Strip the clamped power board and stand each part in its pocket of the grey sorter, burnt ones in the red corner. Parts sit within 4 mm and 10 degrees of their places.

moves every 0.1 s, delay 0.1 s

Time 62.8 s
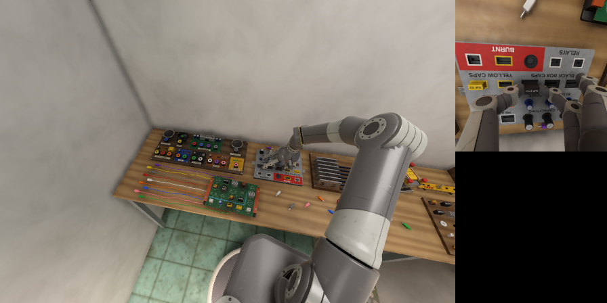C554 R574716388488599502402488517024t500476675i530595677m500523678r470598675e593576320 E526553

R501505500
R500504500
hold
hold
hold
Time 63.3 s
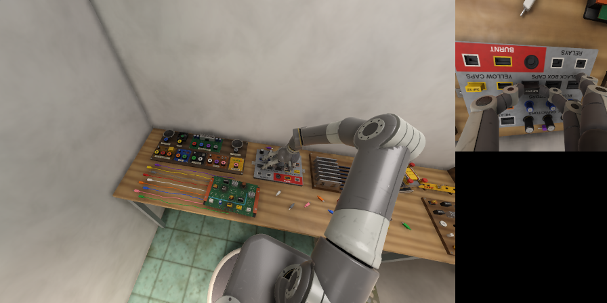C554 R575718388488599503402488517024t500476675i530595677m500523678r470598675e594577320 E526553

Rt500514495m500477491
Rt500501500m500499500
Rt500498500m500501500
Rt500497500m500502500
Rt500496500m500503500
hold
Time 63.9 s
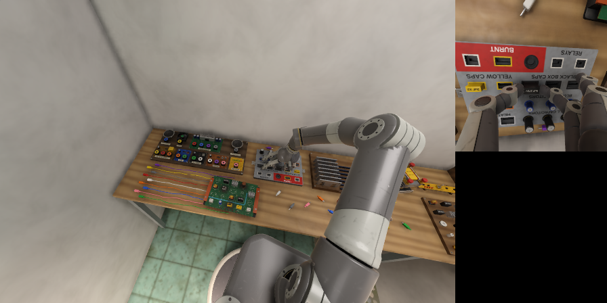C554 R575718388488599503402488517029t500473675i530595677m500526678r470598675e594577320 E526553

Rt500497500
Rt500497500
Rt500497500
Rt500497500
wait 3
R501490500t500502501i500530480m500494500r500526482
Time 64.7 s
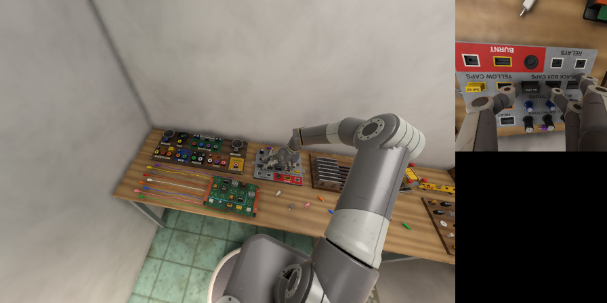C554 R575718388488599503402488517035t500470675i530595677m500528678r470598675e593577320 E526553

R500479499t500508501
R494469496500506499500t500505501
R485467491500514499500t500504500m500495500
R469474481500522499500t500502499i500503498m500495498
R456485472499528499500t500511496i500496503m500482493r500497503
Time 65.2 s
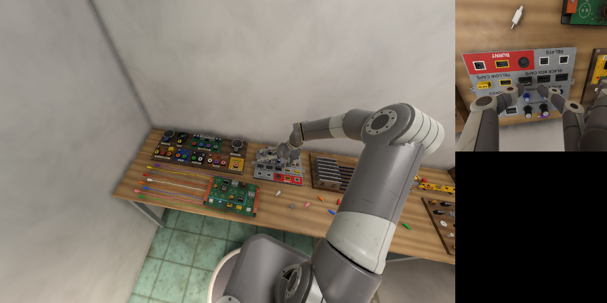C554 R570705385490599505406489531023t500475676i530624657m500521678r470624658e590566316 E526553

R450493467498532499500t500504499i500500501m500494498r500501500
R448498466498533499500t500511496i500495504m500485494r500496504
R449500467498532499500t500498502i500503498m500509504r500502498
R451500469498530499500t500497502
R452500469498529499500
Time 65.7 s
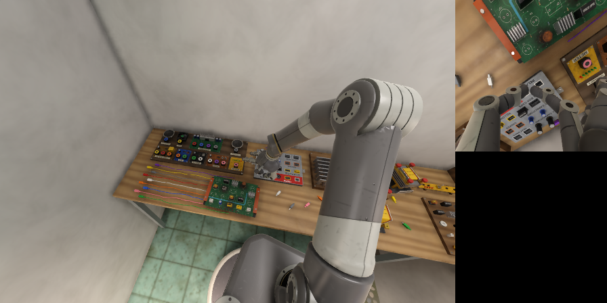C554 R543702367495600507440491579005t500482674i530623658m500511675r470622659e564550313 E526553

R453500469498530499500
R452500469498530500500
R452500470498529500500
R453502470498529500500
R453507469498528500500
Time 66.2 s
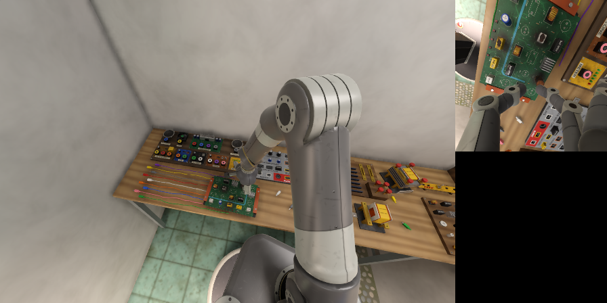C554 R517702350500600505492495600017t500478676i530624657m500519678r470625657e534544308 E526553

R461514475499523500500
R478522486499515500500
R492525495500507501500
R499521499500502501500
R500513499
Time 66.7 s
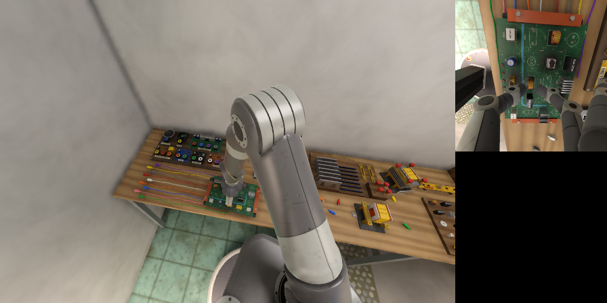C554 R504712340501600504523496597017t500478676i530624657m500519678r470625657e515549306 E526553

R500507499
R500504501
hold
hold
R500500499
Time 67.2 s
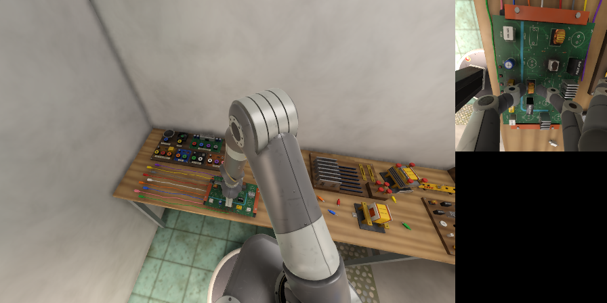C554 R504716341501600504523496597017t500478676i530624657m500519678r470625657e515553309 E526553

hold
hold
Rt500503500m500497500
R501500500t500505500m500495500
hold
Rt500505500m500495500
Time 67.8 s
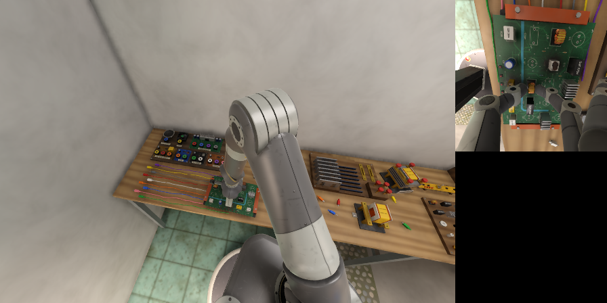C554 R504716341501600504522496597012t500481676i530624657m500517678r470625657e515553309 E526553

Rt500502500m500500499
Rt500508497i500499501m500486494r500497502
Rt500518491i500496504m500471485r500493506
Rt500526486i500492507m500459476r500493506
Ri500491507r500492506
R501499499t500525487i500492506r500492506
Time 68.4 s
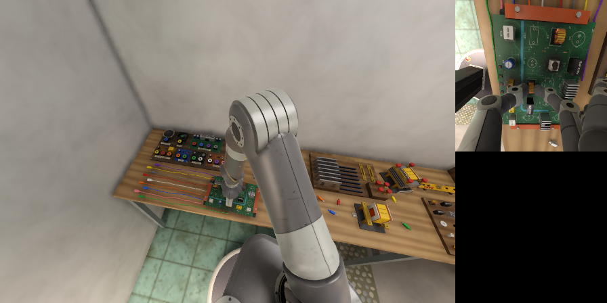C554 R504716341501600504522496597006t500484675i530619662m500514677r470619662e515553309 E526553

Ri500492506r500492506
Ri500492505r500492505
Ri500492505r500492505
Ri500494504r500492505
Ri500493504r500492505
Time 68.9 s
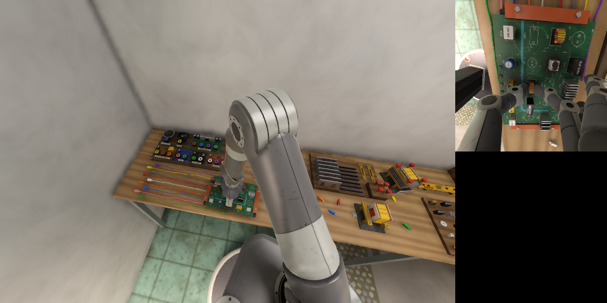C554 R504716341501600504522496597006t500485675i530607671m500514677r470607670e515553309 E526553

R501495499r500492505
R501489499i500497502r500494503
R500481499i500497501
R500476501
R505469503i500499500r500498501
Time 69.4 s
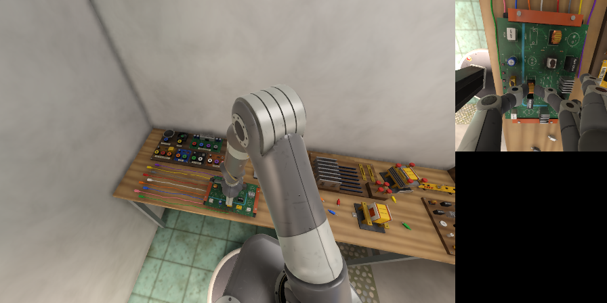C554 R504710340501600504522496597006t500485675i530600674m500514677r470598675e516549307 E526553

R513463507i500497501r500497501
R529467515i500496502
R544477523499499500500
R553489529
R556497531500499500500
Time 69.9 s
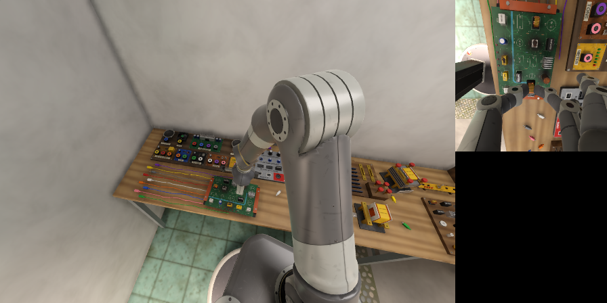C554 R519694349500600503522496598006t500485675i530596676m500514677r470594676e529539300 E526553

R556500530
R556500530500499499500
R556500530
R556500531
R556500530501499500500
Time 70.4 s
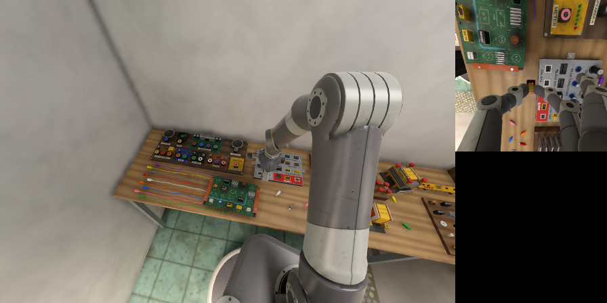C554 R549694366501600503520497598006t500485675i530595676m500514677r470594676e547543308 E526553

R556500530
R556500530
R556500530500499500500
R556500530
R556501530
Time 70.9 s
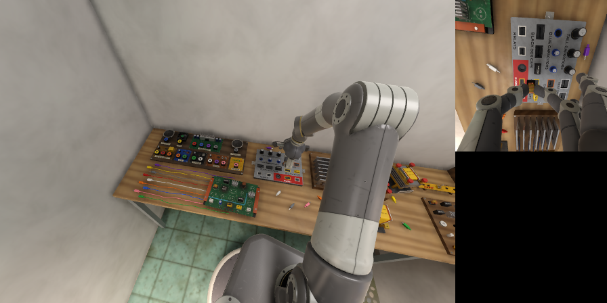C554 R580694383500600503518497598006t500485675i530595676m500514677r470594676e565552315 E526553

R554507529501500499500
R549515527501499499500
R531528517
R511538506
R500536501
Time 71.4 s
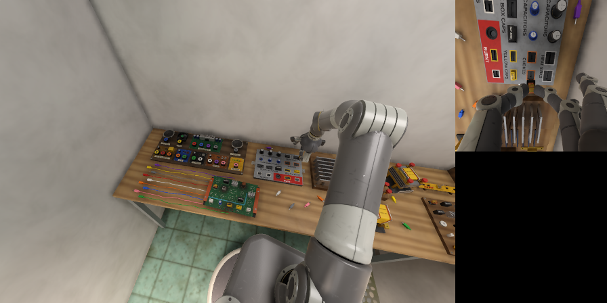C554 R603704396500600503517497598006t500485675i530595676m500514677r470594676e578568322 E526553

R498528500
R499520499
R499512499
R499505500
hold
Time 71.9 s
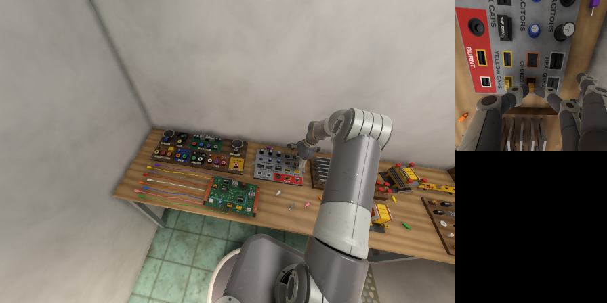C554 R603716396501600503517497598006t500485675i530595676m500514677r470594676e580577327 E526553

R500500500
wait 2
R500501500
R500503500
R501506500
R501508500
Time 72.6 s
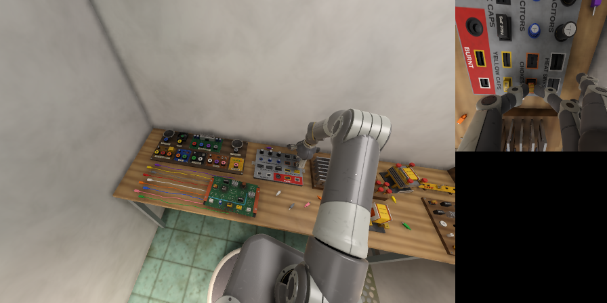C554 R603717396501600504517496598006t500485675i530595676m500514677r470594676e580578327 E526553

R500506500
hold
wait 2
Rt500514494m500477490
R500499500t500501499m500497499
Rt500499500m500501500
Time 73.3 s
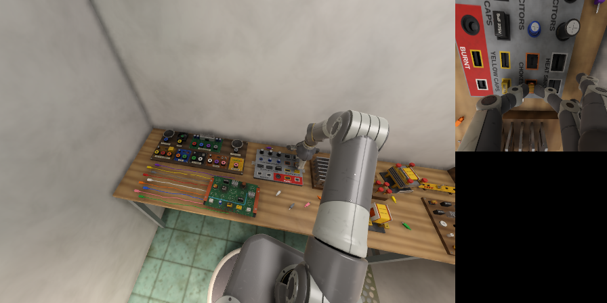C554 R603719396501600504517496598006t500485675i530595676m500514677r470594676e581580328 E526553

Rt500498500m500502500
Rt500497500m500503500
hold
hold
R500494500t500490500i500513493m500510500r500514493
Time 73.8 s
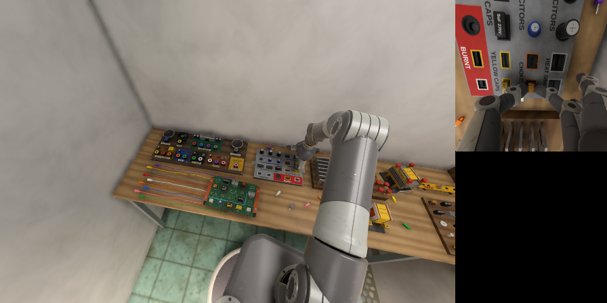C554 R603718396501600504517496598013t500481675i530595676m500518678r470594676e581579328 E526553

R500485499t500490500i500517491m500510500r500520489
R500473500t500491500i500519489r500523486
R499463499500501500500t500494500i500514490r500516489
R490458493500504500500m500502500r500512491
R478457486500509500500i500505496r500507494
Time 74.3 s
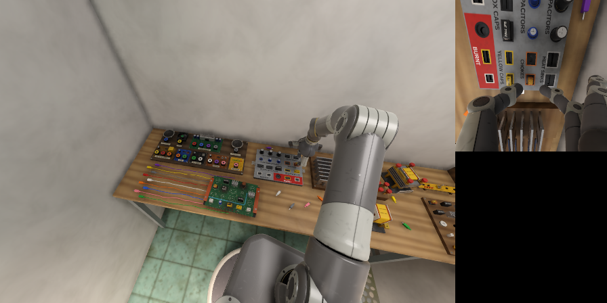C554 R603708396501600504518496598033t500471675i530615665m500528678r470617663e579572324 E526553

R463470477499516500500
R451487469499522501500i500507495r500503497
R445498465499526501500i500505496
R444500464499528500500i500505496
R444500464499529500500i500505496
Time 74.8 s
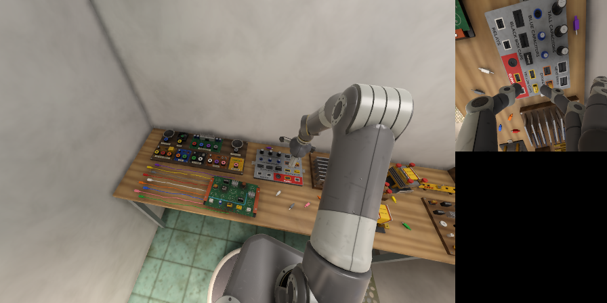C554 R582695382501600504549496587036t500469675i530620661m500528678r470622659e563552316 E526553

R445500464499529500500
R446500465499528500500
R445500465500528500500
R444500464500528500500
R444500464499528501500
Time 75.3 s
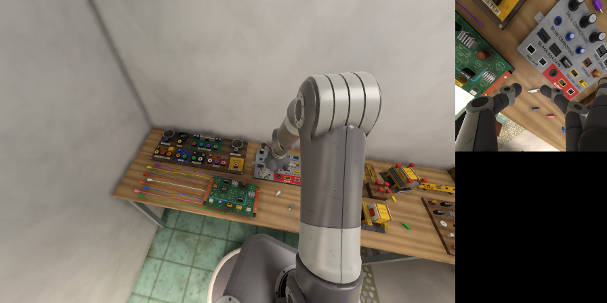C554 R552695362504600503587496548036t500469675i530624657m500528678r470622659e539543307 E526553

R445501465499528501500
R446504465499528500500
R450515468500527500500
R457530473500525500500
R474537484500518501500
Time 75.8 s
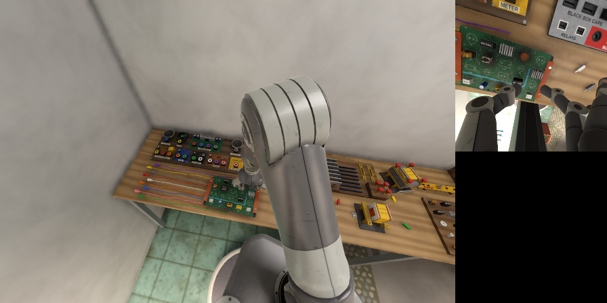C554 R523698343504600500600496497036t500469675i530625657m500528678r470622659e516541297 E526553

R490536494500511501500
R499528499500505501500
R500519500
R500511500
R500507500
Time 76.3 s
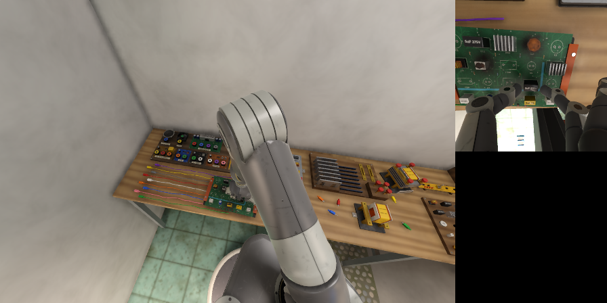C554 R516714338504600499597496477036t500469675i530625657m500528678r470622659e509552305 E526553

hold
hold
hold
R501500499
hold
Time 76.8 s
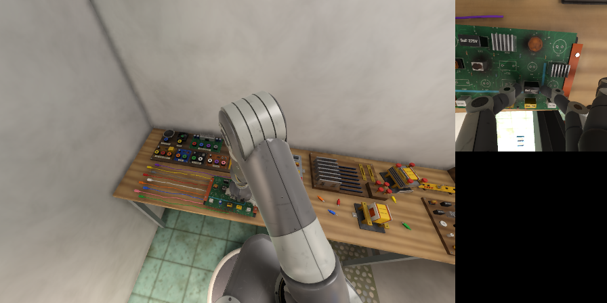C554 R516716338503600500597497477036t500469675i530625657m500528678r470622659e510553307 E526553

R500500500t500501500m500498500r500503497
Rt500504500m500495500
hold
Rm500495500r500503497
Rt500504501m500501500
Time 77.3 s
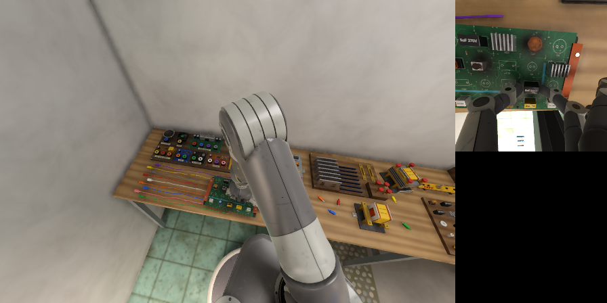C554 R516716338503600500597497477030t500472675i530625657m500525678r470622660e510553307 E526553

Rm500501500
Rt500502499m500494498r500503497
Rt500512495i500496504m500477492r500501499
Rt500522490i500493506m500463483r500497502
Rt500526488i500493506m500459479r500494505
Rt500527488i500492506m500459479r500493505
R500495500t500526489i500492506r500495504
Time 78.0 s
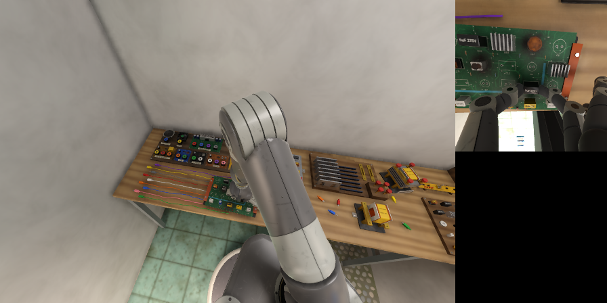C554 R516716338503600500597497477024t500475675i530619662m500523677r470615665e510553307 E526553

R500490500i500492506r500496503
R500483500i500492505r500494504
R501478500i500492505r500497502
R504472506i500493504
R508470513i500492504r500499501
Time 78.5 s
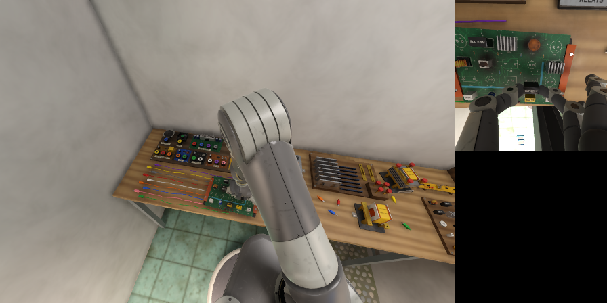C554 R516710338503600500597497477024t500475675i530607670m500523677r470607671e510548302 E526553

R517477528499499500500
R526488543i500494503
R531496553499499500500i500494503r500500499
R533500554500498500500
R533500554r500500499
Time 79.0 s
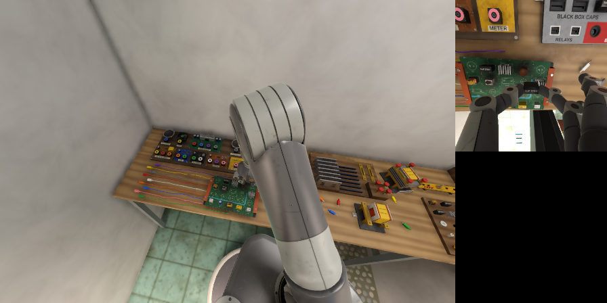C554 R526700356503600499598497479024t500475675i530598675m500523677r470606671e515547304 E526553

R532500554501498500500r500494503
R532503553i500499500r500492505
R531507551501499500500r500492505
R524517540
R515527525501499500500
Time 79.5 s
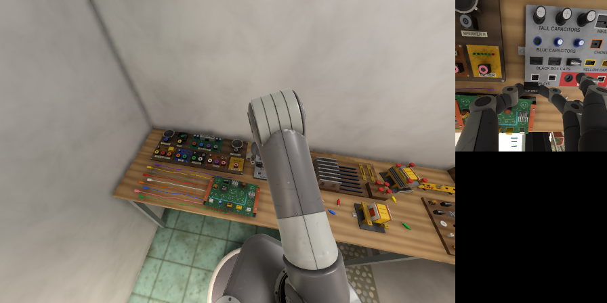C554 R544701386503600499598497482024t500475675i530595676m500523677r470600674e525561320 E526553

R507530512r500500499
R501526504
R500518500
R499512499r500497501
R499507499
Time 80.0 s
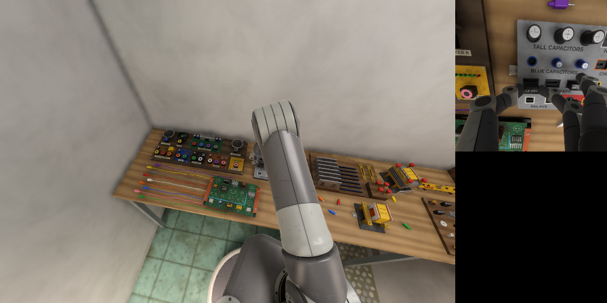C554 R548714393503600499598497483024t500475675i530595676m500523677r470598675e528574328 E526553

hold
hold
hold
R500501499
R500503499499500499500
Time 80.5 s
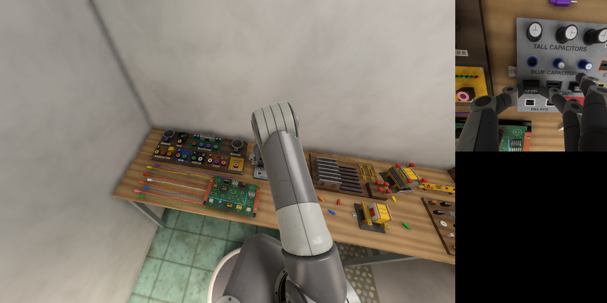C554 R548716393503600500598497483024t500475675i530595676m500523677r470595676e528574329 E526553

R501505499
R500506500
R501504500
R500501500
R500500500
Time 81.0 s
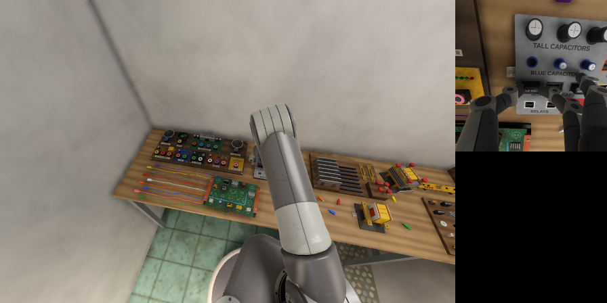C554 R548719393504600499598496483024t500475675i530595676m500523677r470595676e527576329 E526553

hold
Rt500519493m500468486
R500499500t500507498m500488496
Rt500499500m500501500
Rt500498500m500502500
Rt500497500m500503500
Rt500497500
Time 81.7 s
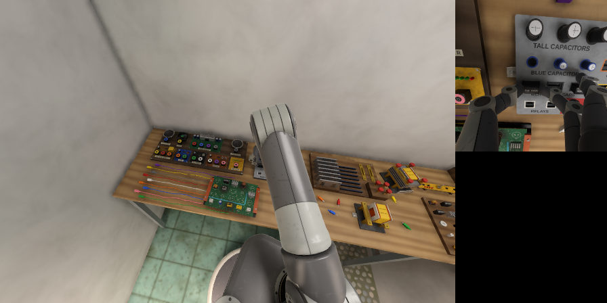C554 R548719393504600499598496483029t500473675i530595676m500525678r470595676e527576329 E526553

hold
R500499500t500499500i500507497m500502500r500507497
R500494500t500499500i500518490m500502500r500518490
R500487500t500499500i500520489m500502500r500520488
R500476499500502500500t500498500i500519488r500518488
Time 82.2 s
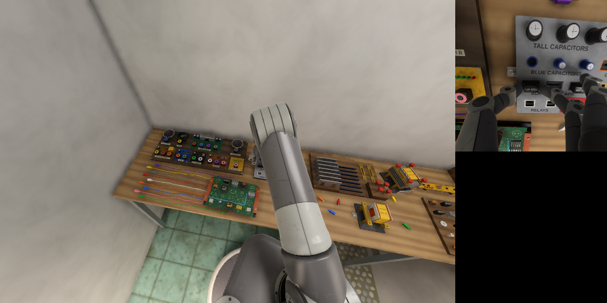C554 R548717393504600499598496483034t500471675i530605671m500528678r470605671e527576329 E526553

R500468497500505500500i500514490r500514490
R496469487500513500500i500509492r500510493
R489477473500524500500i500506495r500506495
R485487462500534500500i500503497
R484494457500540500500i500505496r500502498
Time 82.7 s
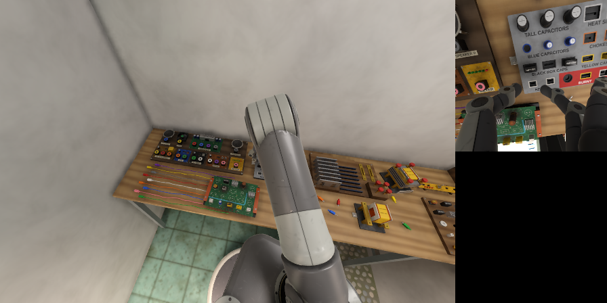C554 R545703385503600499590496456036t500469675i530621660m500529678r470622659e523564321 E526553

R484499456499543500500i500503497r500505496
R484500456499544500500
R484501456500544500500r500503497
R484501456500544500500
R485505458499541500500
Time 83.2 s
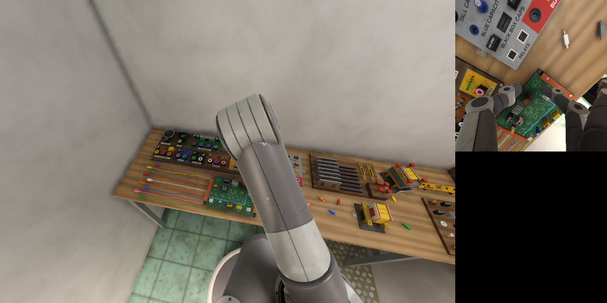C554 R536702360501600498528497404036t500469675i530625657m500529678r470625657e509556309 E526553

R486509461499536500500
R490517473499525500500
R495525487499515500500
R499525496500507500500
R500519500
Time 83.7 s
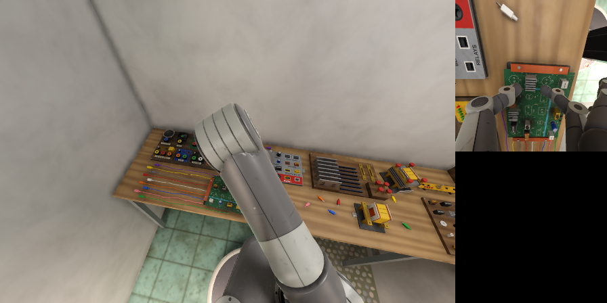C554 R531711345499600497477497403036t500469675i530625657m500529678r470625657e500558304 E526554

R500512500
R500507500
R500504500
hold
hold
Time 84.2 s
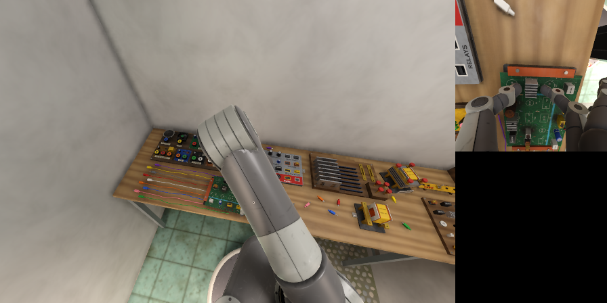C554 R531716345499600497477497403036t500469675i530625657m500529678r470625657e500562308 E526553

Rm500499500
Rt500504500m500495500
hold
Rm500495500
Rt500504501m500495500
Rm500495500
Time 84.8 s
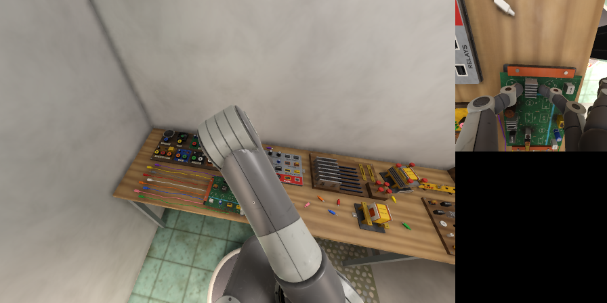C554 R531716346499600497477497403029t500472675i530625657m500524678r470625657e500562308 E526553

Rt500504500m500495500
Rt500505500m500499500
Rt500505500m500501500
Rt500501500m500497499
Rt500511496i500496504m500480492r500496504
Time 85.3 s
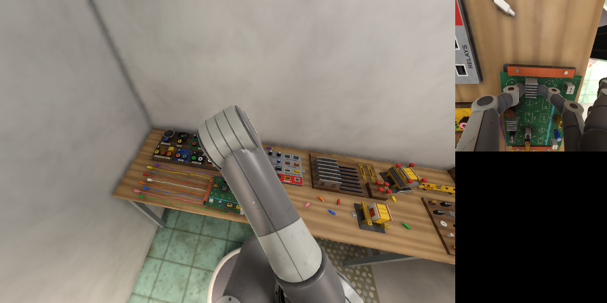C554 R531716346499600497477497403021t500477676i530625657m500522678r470625657e500562308 E526553

Rt500520491i500493506m500465483r500493506
Rt500527487i500493506m500458477r500493506
R501496500i500492506m500460478r500492506
R501491500i500492506m500460478r500492506
R501482500i500492506r500492506
R500475500i500492505r500492505
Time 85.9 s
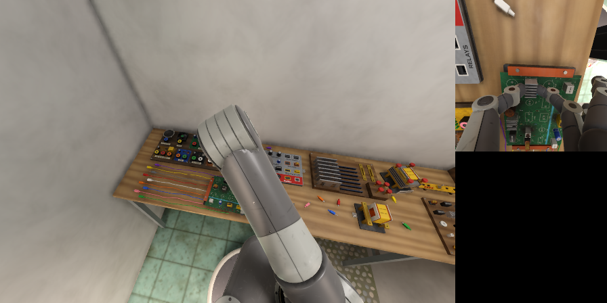C554 R531715345499600497477497403016t500479675i530615665m500519677r470615665e500561307 E526553

R508475509i500492505r500492505
R520478521i500492505r500492505
R533486534499499500500i500492505r500492505
R542494543i500492504r500492504
R546499548500499500500
